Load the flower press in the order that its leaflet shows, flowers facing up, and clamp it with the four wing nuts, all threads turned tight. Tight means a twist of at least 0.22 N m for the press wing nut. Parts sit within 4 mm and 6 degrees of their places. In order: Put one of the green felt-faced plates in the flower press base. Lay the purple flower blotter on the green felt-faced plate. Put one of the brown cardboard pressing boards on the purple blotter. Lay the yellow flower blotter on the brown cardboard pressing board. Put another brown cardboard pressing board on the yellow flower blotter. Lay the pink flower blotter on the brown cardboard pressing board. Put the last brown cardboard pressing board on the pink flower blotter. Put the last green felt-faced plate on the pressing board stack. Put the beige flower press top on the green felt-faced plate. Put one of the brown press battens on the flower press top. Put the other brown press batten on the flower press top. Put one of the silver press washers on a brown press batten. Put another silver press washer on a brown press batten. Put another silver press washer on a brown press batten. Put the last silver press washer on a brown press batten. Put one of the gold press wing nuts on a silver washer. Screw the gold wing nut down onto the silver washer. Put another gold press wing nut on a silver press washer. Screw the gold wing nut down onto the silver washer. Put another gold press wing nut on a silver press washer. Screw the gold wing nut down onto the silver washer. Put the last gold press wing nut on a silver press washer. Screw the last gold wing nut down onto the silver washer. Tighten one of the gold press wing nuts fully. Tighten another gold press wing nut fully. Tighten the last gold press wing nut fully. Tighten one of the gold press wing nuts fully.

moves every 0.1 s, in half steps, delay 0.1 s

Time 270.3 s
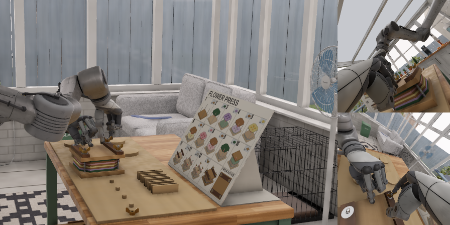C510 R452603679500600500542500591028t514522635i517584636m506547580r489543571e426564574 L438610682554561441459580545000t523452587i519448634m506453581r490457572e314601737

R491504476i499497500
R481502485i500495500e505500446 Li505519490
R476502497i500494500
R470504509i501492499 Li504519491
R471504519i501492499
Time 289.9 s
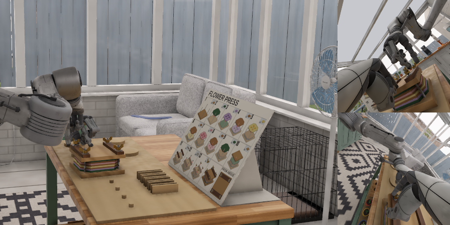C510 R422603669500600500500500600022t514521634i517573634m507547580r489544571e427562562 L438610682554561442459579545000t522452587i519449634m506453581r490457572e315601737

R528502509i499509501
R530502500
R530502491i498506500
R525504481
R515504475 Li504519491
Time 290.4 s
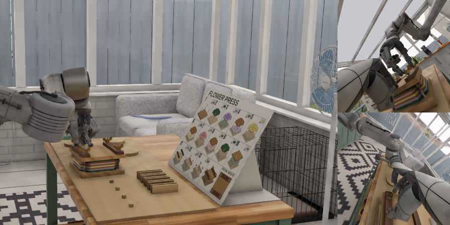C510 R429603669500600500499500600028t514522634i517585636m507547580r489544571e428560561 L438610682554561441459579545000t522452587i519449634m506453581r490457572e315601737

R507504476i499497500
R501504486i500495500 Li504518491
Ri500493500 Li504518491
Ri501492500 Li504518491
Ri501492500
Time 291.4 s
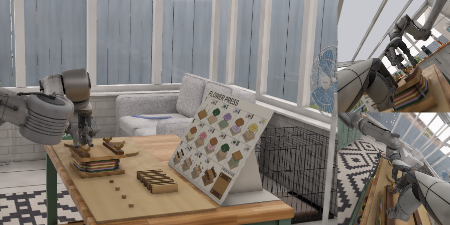C510 R428603663500600500500500600025t514521634i516580635m507547580r489544571e427561555 L438610682554561441459580545000t523452587i519448634m506453581r490457572e315601737

R469502518 Li504521490
R471504525
R479504529i501500500
R490506531i501503501 Li504519491
R507504528i500506501
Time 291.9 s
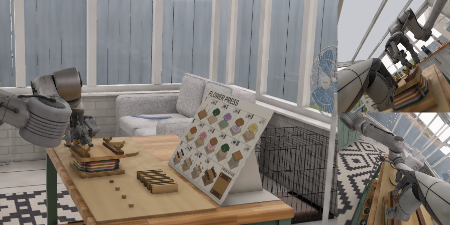C510 R422603667500600500500500600022t514522634i517573634m507547580r489544571e427562561 L438610682554561442459579545000t523452587i519449634m506453581r490457572e315601737

R519504521i500507501
R527504513i500508501 Li504519491
R532504502i499507501
R532502490i499506501
R527502481i498503500
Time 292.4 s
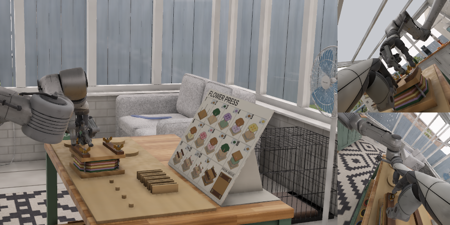C510 R428603670500600500499500600027t514522634i518582636m507547580r489544571e427561562 L438610682554561442459579545000t523452587i519449634m506453581r490457572e315601737

R517504477 Li504519491
R505504476i498497500
R493502478i499495500
R483504485i500493499
R474504493i501492499 Li504518492
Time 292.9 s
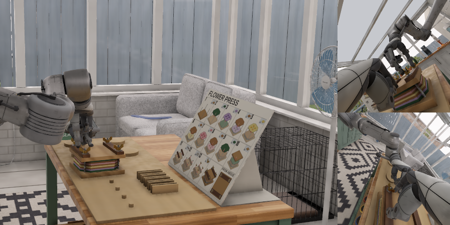C510 R430603664500600501499499600029t514521634i515587636m507547580r489544571e427561556 L438610682554561441459579545000t523452587i519449634m506453581r490457572e315601737

R468504504i502491499
R465504516
R465504524
R475504529
R488506533 Li503516493
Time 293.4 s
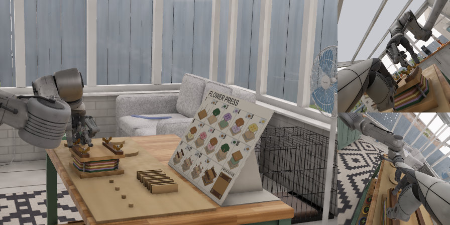C510 R423603665501600500500500600023t514521634i516575634m507547580r489544571e427563559 L437610682554561442459579545000t523452587i519450634m506453581r490457572e314601737

R503506530i501505501
R517504523i500507501 Li503515493
R527504513i500508501
R532504502i499507501
R532504492i499507501
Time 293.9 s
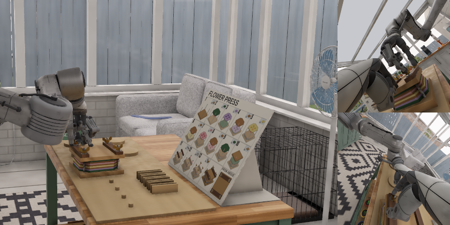C510 R426603670500600500499500600025t514522634i518578635m507547580r489544571e427562563 L437610682554561442459579545000t523452587i518448635m506453581r490457572e314601737

R529504483i498504501e503484444
R519502477i498500500e501488438
R509502476i498497500e499494438 Li504518492
R495504478i499495499
R483504483i500493499
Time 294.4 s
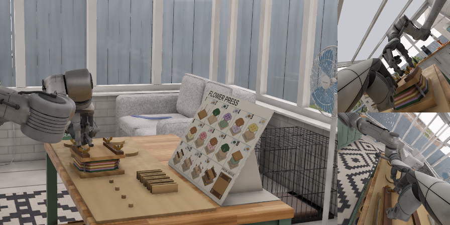C510 R431603665500600500499500600029t514521634i515587636m507547580r489544571e428560557 L438610682554561441459579545000t523452587i518447635m506453581r490457572e314601737

R474504491i501492499 Li504519492
R468504502i502492499
R467502514i502492500
R467504524
R475504529i502497500 Li503516493
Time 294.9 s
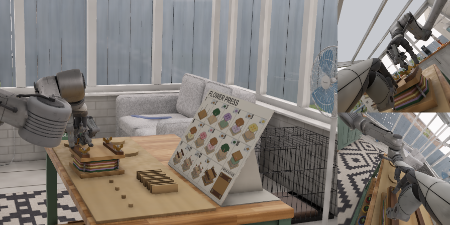C510 R425603664501600500500500600025t514521634i515578635m507547580r489544571e427562557 L438610682554561441459579545000t523452587i519449634m506453581r490457572e314601737

R486504533i502501500
R502504530i501504501
R515506525i500507501
R525504515i499508501
R532504504i499509501 Li503515493
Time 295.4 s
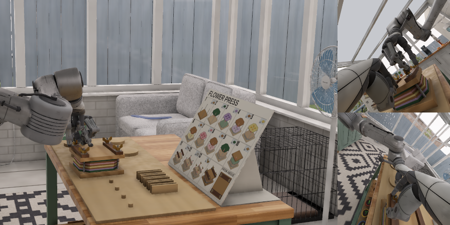C510 R424603670500600500499500600023t514522634i518575635m507547580r489544571e427562563 L437610682554561442459579545000t523452587i519449634m506453581r490457572e315601737

R532502494i498507500
R529502485i498504500 Li503516492
R521502477
R511504475i499498500 Li503516493
R503504486i499496500 Li502515494
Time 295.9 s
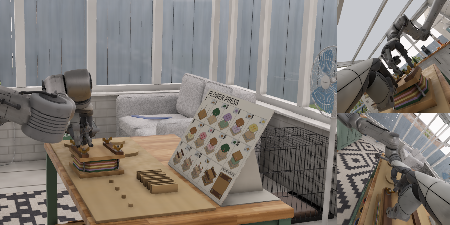C510 R431603666500600500499500600029t514521634i516586636m507547580r489544571e427560558 L438610682554561441459579545000t523452587i519447635m506453581r490457572e314601737

Ri500494500
Ri500493500 Li502518492
Ri501493499 Li498520491
R498502498i501494499 Li500520491
R492502492i502494499 Li504520491
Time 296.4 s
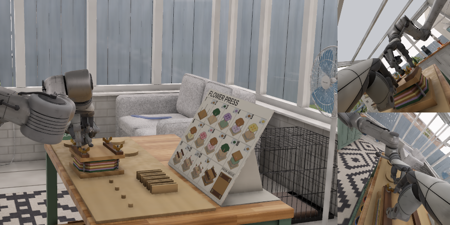C510 R431603665500600500500500600027t514521634i515582635m507547580r489544571e427560557 L437610682554561441459579545000t523452587i519447635m506453581r490457572e314601737

R483504489i501495500
R476504493i501495500
R470504502i501495500
R469504514
R469504522
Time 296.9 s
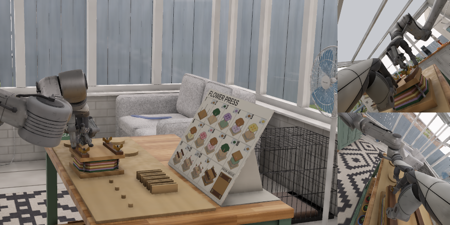C510 R426603663500600500500500600025t514521634i515579635m507547580r489544571e427562556 L438610682554561441459579545000t523452587i518448635m506453581r490457572e315601737

R475504527i502499500 Li505519491
R484504531
R500504530i501505500
R513504525i500507501
R523504517i499509501
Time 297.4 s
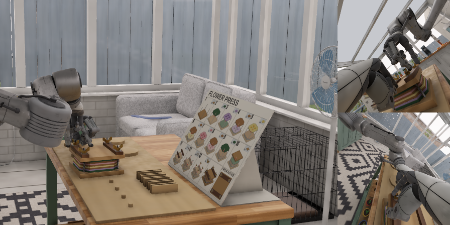C510 R423604669500600500499500600022t514522634i518573634m507547580r489544571e427562563 L437610682554561441459580545000t523452587i518448635m506453581r490457572e315601737

R530504506i499509501
R532502496i498507500
R531502488i498505500
R520498491i498501500 Li505520491
R510492498i499498500
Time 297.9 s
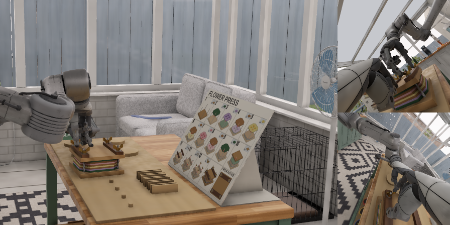C510 R430604669500600500499500600029t514522634i516586635m507547580r489544571e427561561 L437610682554561441459580545000t523452587i518448635m506453581r490457572e315601737

R504476502i500495500
R500466504i500494500
R498476504
Ri500498500
hold
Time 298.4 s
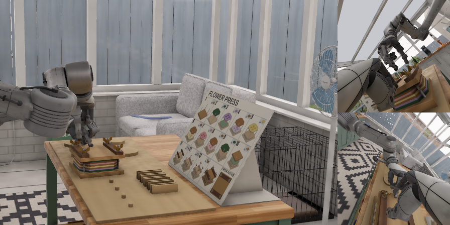C510 R431597668500600500500500600026t514521634i516581636m507547580r489544571e429557561 L438610682554561441459579545000t523452587i519449634m506453581r490457572e315601737

hold
R505506486t500502500i500496500 L500506502
R512508465t501504500i501494500 L500490500502500504500i504518491
R516508453 L507484486508500510500i504517492
R513506449t500503501i500497500 L515482471517502515500i504513493
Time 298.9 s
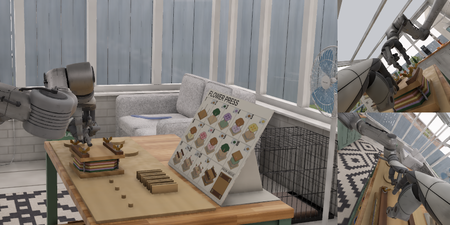C510 R434598662500600500500500600020t514524634i517576636m507547580r489544571e428557555 L439607680551564443456577547000t522453587i521460629m506453581r490457572e316598740

R514506451t500503500i500495499 L518488461523502519500i502506496
R516506453t500499500i499500500 L520494459525502521500i499495502e590402538
R514510455t500502500i500499500 L516506467521502517500e581428514
R512512459t500501500i500502500 L511514479515500511500i498493504e564466493
R507520476t500501500 L506520492508500506500i499495502
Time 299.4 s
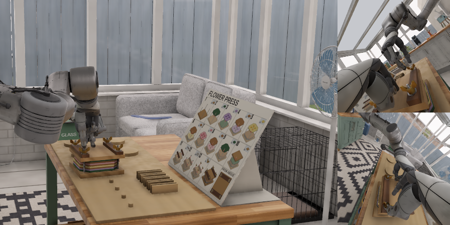C510 R438600649500600501499499600017t515527634i516574635m507547580r489544571e427556542 L443607670539581456447559561000t522452587i520454632m506453581r490457572e329580749

R501528490 L500522500
R509520490 L498524506i499497501
R519510483 L498528506
R519504477 L500528504
R513504475
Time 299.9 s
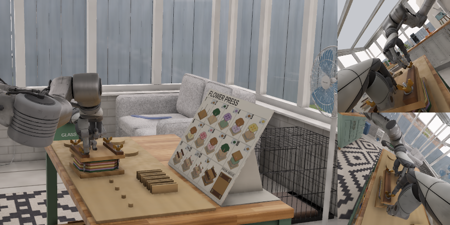C510 R441603644500600500499500600019t515527634i516577635m507547580r489544571e425557538 L442609670539581457447558561000t523452587i519449634m506453581r490457572e330580749

R501506476 Li500501500
R489504481i500496500
R477504487i500495500e488488453 Li500499500
R470504498i500493499e488494461 Li500498501
R466504510i501493499
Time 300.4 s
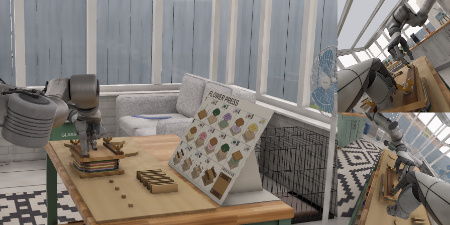C510 R439603639501600500500500600018t515527634i515576636m507547580r489544571e424556533 L443609670539581457447558561000t523452587i519450634m506453581r490457572e330580749

R463502518498500502500i501494499 Li500500501
R477490521498504502500i501497500
R489480525500510502500i501499500 Li499498501
R510482538500526500500i500504501 Li499497501
R520492549500540500500i500505501
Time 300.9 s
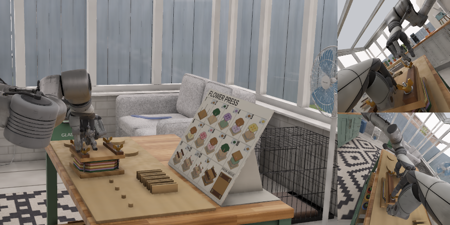C510 R436600645500600500511500599016t515527634i517570635m507547580r489544571e425557538 L443609670539581457447558562000t523452587i519448635m506453581r490457572e330580749

R516502537500530500500i499504501
hold
hold
hold
R500514502t500502500i500497500 Li500499500
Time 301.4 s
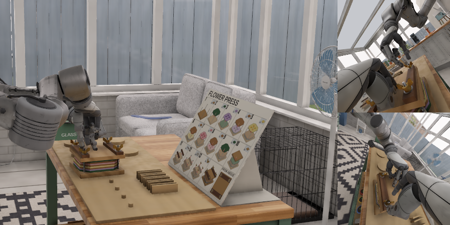C510 R438599649500600500524500597017t515527634i516574636m507547580r489544571e425560542 L443609670539581457447558562000t523452587i518448635m506453581r490457572e330580748

R500524502t501505500i500493500
R500526502
R500524502t501505500i501493499 Li500501500
R500518502t501504500i501493499 Li499496501
R500510502i501494500 Li499498500
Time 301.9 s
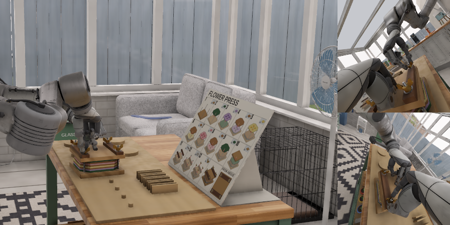C510 R438605649500600500524500597006t516533634i517565635m507547580r489544571e424563542 L443609670539581457447558561000t523452587i518447635m506453581r490457572e330580748

Rt500504500 Li500502499
Rt501504500i500501500 Li500500499
Rt500502500
R500504502498504500500t501511496i502485495m500500499r500500499
R500504502500522500500t502523491i505472489m500500497r500500497 Li499498500
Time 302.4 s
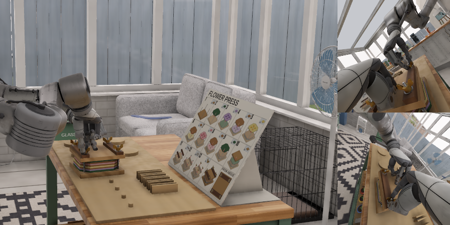C510 R438605649500600500525500597002t516537634i517563635m507547580r489544571e424563542 L443609670539581457447558562000t523452587i519449634m506453581r490457572e330580748

R498504502500542500500t504532485i507464482m500500496
R498504502500552500500t504532485i507466482r500500497
R498504502500554500500t503532485m500500497r500500497
R498504502498554500500t504533485m500500497r500500497
R498504502498554500500t504532485m500500497r500500497
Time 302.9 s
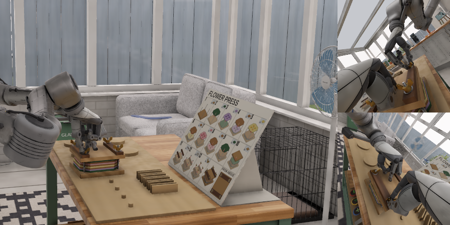C510 R438605649500600500565500576000t516537634i518561635m507547574r489544566e422572547 L443609670539581457447558562000t523452587i519448634m506453581r490457572e330580748

R496504504498554500500t504532485m500500497r500501497 Li499498501
R496504504498550500500t504533485m500500497r500501497e492516502
R498504504498530500500t504532485m500500497r500501497
Rt504532485m500500497 Li500501500
R498502504500502500500t504533485m500501497r500501498
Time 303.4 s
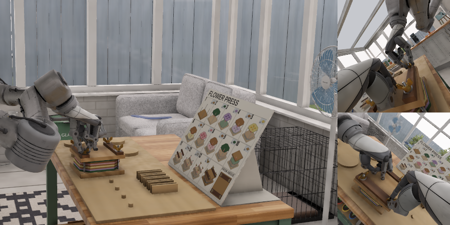C510 R438605648500600500586500550001t516537634i518560635m507547570r489545561e421576554 L443609670539581457447558562000t523452587i518446635m506453581r490457572e330580748

Rt504533485
R498504504500504500500t504533485m500501499r500501499 Li500502499
R498504504498524500500t504533485
R498504504500546500500t504533485 Li500503499
R498504502510556503500t504533485 Li501505498
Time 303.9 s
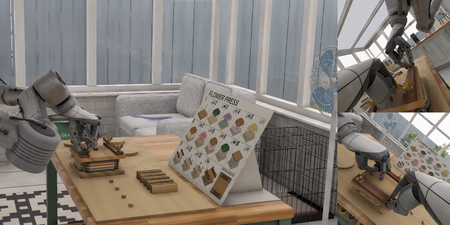C510 R438605648500600501594500534001t516537634i518560635m507548568r489546560e420578559 L443609670539581457447558561000t523452587i518446635m506453581r490457572e330580748

R498504500518554505500t504533485 Li501506498
R498504500512536503500t503533485 Li500504499
Rt503533485 Li501506498
Rt503533485 Li501504499
R498504504500500500500t503533485
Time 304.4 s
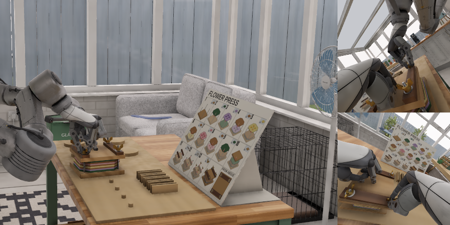C510 R438605648499600509600500509001t516537634i518560635m507548568r489546560e416584562 L443609670539581457447558561000t523452587i518447635m506453581r490457572e330580748

Rt503533485 Li501505498
R498504504502504500500t503533485
R498504502512524499500t503533485e488518469
R496504500524546501500t503533485 Li500504499
R496504498532556498500t503533485 Li500503499
R494506498530554495500t503532485 Li500504498
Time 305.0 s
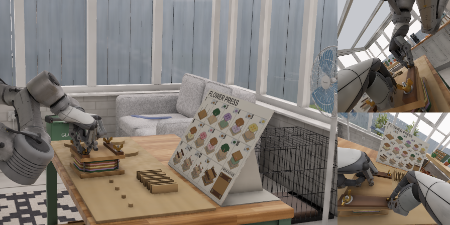C510 R438605648503598522599500486001t516537634i518560635m507548568r489546560e411591564 L443609670539581457447558561000t523452587i518447635m506453581r490457572e330580748

R496504502518536495500t503533485 Li501506498
R498504504t503533485 Li500504498
Rt503533485
Rt503533485 Li501507497
R498504506500502500500t503533485e504496464 Li501509497
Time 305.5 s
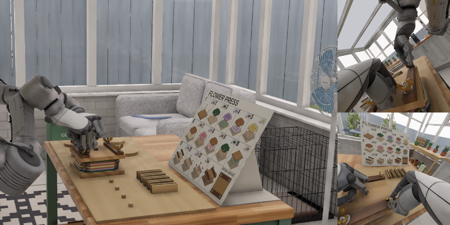C510 R438605648511594531594500466001t516537634i518560635m507548568r489546560e408595566 L443609670539581457447558561000t523452587i518446635m506453581r490457572e330580748

R496502508504516498500t503533485e534460462 Li502510496
R494504508508532498500t503532485e582388460 Li502511496
R494504508508540500500t503532485e603332477 Li501508497
R496504506502546502500t503532485e586322504 Li501508497
R498502504498536502500t503532486e550374505 Li502510495
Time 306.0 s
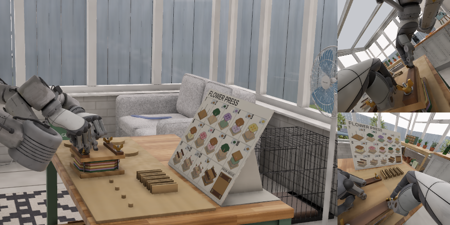C510 R437605648522592532583500445001t516538634i517561635m507548568r489546560e426565570 L443609670539581457447558561000t523452587i519448634m506453581r490457572e330580748

R500502504498518502500t503532486 Li502511495
Rt503532486e508482466 Li502511495
Rt503532485 Li502510496
R500504504t502531486i506468483 Li502510496
Rt501516495i503484494
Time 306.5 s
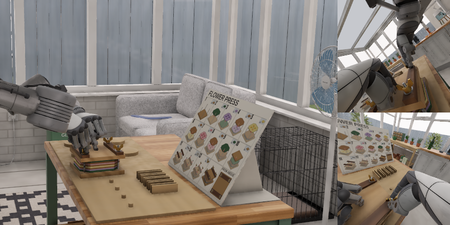C510 R437605648525593528576500435001t516537634i518560635m507548568r489546560e428558573 L443609670539581457447559561000t523452587i519447635m506453581r490457572e330580748

Rt500499500i499500500
Ri499500500 Li502511496
Rt500499500i499500500
Ri500500499 Li502512495
Rt500499500i500501500 Li502514494
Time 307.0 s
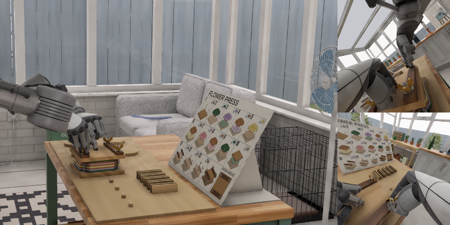C510 R437605648525593528576500435004t516535634i517563636m507548568r489546560e428558573 L443609670539581457447558561000t523452587i520448635m506453581r490457572e330580748

Rt499495499i499506499m500500501r500499501
Rt498491500i499511499m500498504r500498505 Li499514493
Rt498488500i499515499m500499508r500499506 Li494512494
Rt498489501m499500505r500499506 Li496512494
Rt499497500i500503500m499500503r500499506
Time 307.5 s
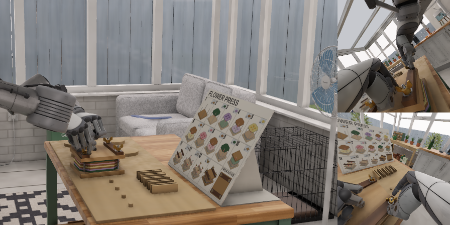C510 R437605648525593528576500435022t514524634i516577635m507547575r489545566e428558573 L443609669539581456447559561000t523452587i519451634m506453581r490457572e330580748

Rt500502501i500498501m500500505r500499505
Rt500504500m500499504 Li502511495
Rm500499503
Rm500500502
Rt500501500
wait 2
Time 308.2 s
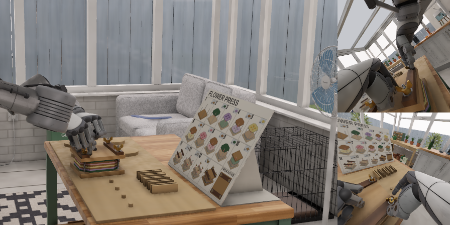C510 R437605648525593528576500435019t515526634i516576636m507547580r489544571e428558573 L443609669539581456447559561000t523452587i520451634m506453581r490457572e330580748

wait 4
R500492504500496500500
R500476504498490500500
R502472502496470502500
R506484502492444502500e517446405
R506494504490424502500e514438385
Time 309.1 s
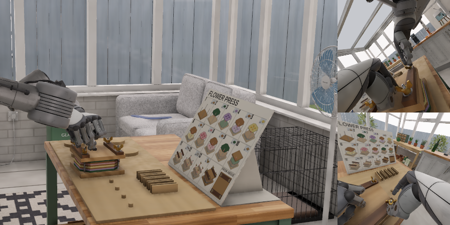C510 R437600648519593530585499448018t515526634i516576636m507547580r489544571e430551567 L443609670539581456447559561000t523452587i520451634m506453581r490457572e330580748

R504498504490416502500
R504498504490414502500
R504500506490414501500e494446378
R502500506490412499500
R502500506490412499500
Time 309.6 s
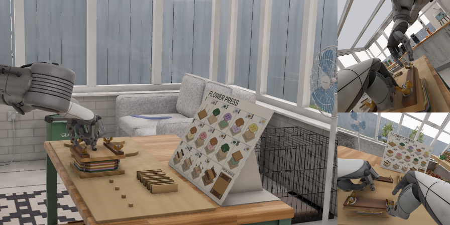C510 R437600648496597525597498523018t515526634i516576636m507547580r489544571e431537548 L443609669539581456447559561000t523452587i520451634m506453581r490457572e330581749

R502500506492414496500e486448419
R502500506494414494500
R502502506494414494500
R500504506496414494500e491414478
R502500506498426494500
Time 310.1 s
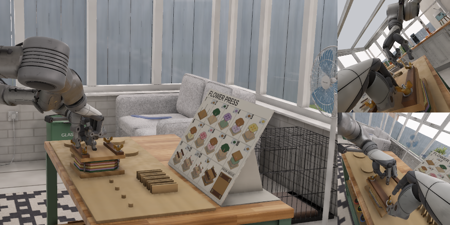C510 R437600648488599508550499587018t515526634i516576636m507547580r489544571e430520544 L443609669539581456447559561000t523452587i520451634m506453581r490457572e330580748

R502500506500444494500
R498504506500456496500
R498504504500460496500e485424527
R502502504500458492500e494480498
R498502506499448490500
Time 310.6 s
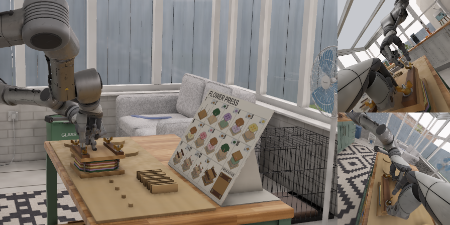C510 R438600649491600503503497600018t515526634i516576636m507547580r489544571e429503555 L443609669539581456447559561000t523452587i520451634m506453581r490457572e330580748

R492500504498438492500
R494502500498428492500
R494502502500422492500
R494502504500440494500
hold
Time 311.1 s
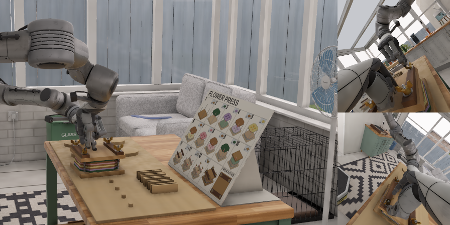C510 R438599649500600501445499583018t515526634i516576636m507547580r489544571e432521556 L443609669539581456447558561000t523452587i520451634m506453581r490457572e330580748

R500504502498494500500
hold
hold
R498514504i500498500e499506474
R498524504t501504500i500495500
